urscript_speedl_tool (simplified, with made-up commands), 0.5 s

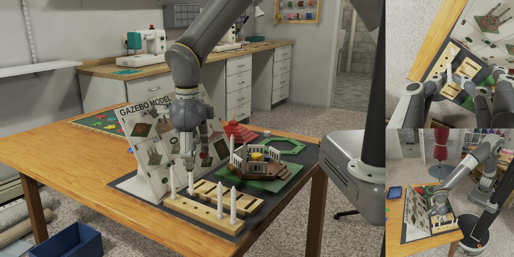R -21 375 814, 0 100 0, 14 0 99, 8, tips 0 -17 175, 30 97 175, 0 14 178, -30 96 175. Base. Camera 527, -1 33 94, 100 4 0

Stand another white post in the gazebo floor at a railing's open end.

speedl(in_tool([-0.182, 0.124, -0.050, -0.01, 0.01, 0.00]), a=5)
rq_move(255)
set_thumb([0.000, 0.000, 0.000])
set_index([0.000, -0.003, 0.001])
set_middle([0.000, 0.000, 0.000])
set_ring([0.000, 0.000, 0.000])
set_base([0.000, 0.000, 0.000])
